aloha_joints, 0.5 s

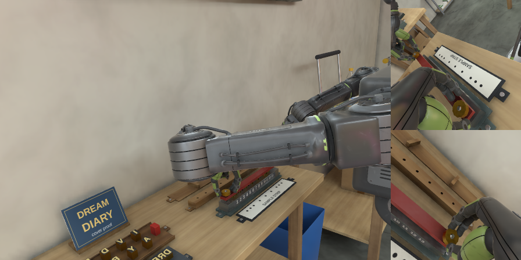R joints 84 56 -103 120 40 -60 73, 471 -192 74, 2 0 -100, 99 13 2, 17, tips 13 31 124, 24 64 125, 6 61 124, -11 43 56, -22 42 51. L joints 82 36 -96 82 122 -65 -76, 469 101 74, 0 0 -100, 35 94 0, 39, tips 17 -19 124, 24 -74 125, 6 -73 125, -10 -41 59, -22 -40 53. Torso joints 430. Base. Camera -66 756 538, 67 -68 -29, -73 -68 -8
[1.433, 0.631, -1.675, 1.429, 2.122, -1.135, -1.321, 0.41, 0.017, -0.019, 0.124, 0.024, -0.074, 0.125, 0.006, -0.073, 0.125, -0.010, -0.041, 0.059, -0.022, -0.040, 0.053, 1.464, 0.974, -1.803, 2.101, 0.692, -1.053, 1.282, 0.17, 0.013, 0.031, 0.124, 0.024, 0.064, 0.125, 0.006, 0.061, 0.124, -0.011, 0.043, 0.056, -0.022, 0.042, 0.051, 0.430, 0.000, 0.000, 0.000]

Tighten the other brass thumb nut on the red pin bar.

[1.431, 0.634, -1.674, 1.426, 2.122, -1.138, -1.326, 0.40, 0.015, -0.019, 0.124, 0.024, -0.073, 0.125, 0.006, -0.074, 0.125, -0.010, -0.040, 0.066, -0.021, -0.039, 0.059, 1.462, 0.964, -1.802, 2.102, 0.689, -1.064, 1.296, 0.02, 0.023, 0.048, 0.119, 0.022, 0.054, 0.122, 0.006, 0.055, 0.122, -0.010, 0.043, 0.056, -0.022, 0.042, 0.052, 0.430, 0.000, 0.000, 0.000]
